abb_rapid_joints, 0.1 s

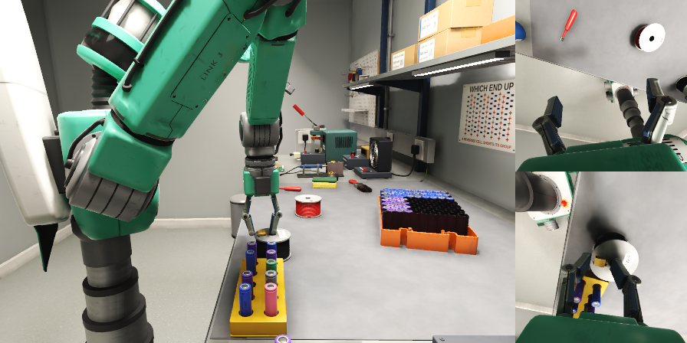R joints 151 26 35 139 -58 -44 5, 309 -204 64, 0 0 -100, 92 -38 0, 34. L joints 154 -5 16 80 -2 -73 18, 524 145 260, 0 0 -100, 0 -100 0, 116. Torso joints 242. Base. Camera 1 -796 328, 44 87 -20, 89 -46 -3
T_ROB_R: MoveAbsJ [150.9,25.6,35.0,139.4,-57.9,-44.2,5.0], vmax, fine, tool0;
T_ROB_R: g_MoveTo 33.9;
T_ROB_L: MoveAbsJ [154.3,-5.5,16.3,80.3,-2.4,-73.5,17.7], vmax, fine, tool0;
T_ROB_L: g_MoveTo 116.0;
Set_torso [241.8];
Set_base [0.0,0.0,0.0];

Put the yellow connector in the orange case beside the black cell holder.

T_ROB_R: MoveAbsJ [150.5,25.2,34.5,139.7,-58.7,-43.3,5.6], vmax, fine, tool0;
T_ROB_R: g_MoveTo 33.8;
Set_base [0.0,-0.2,0.0];
